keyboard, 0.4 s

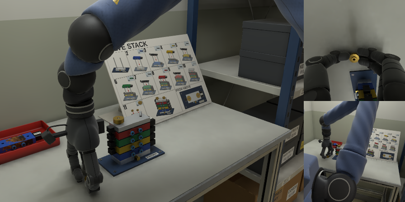R -155 424 566, 0 100 0, -49 0 87, 19, tips 0 -23 159, 15 16 160, -15 22 160. Base. Camera 427, 0 36 93, 100 0 0

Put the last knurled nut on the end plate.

> x2 index 0 -6 0
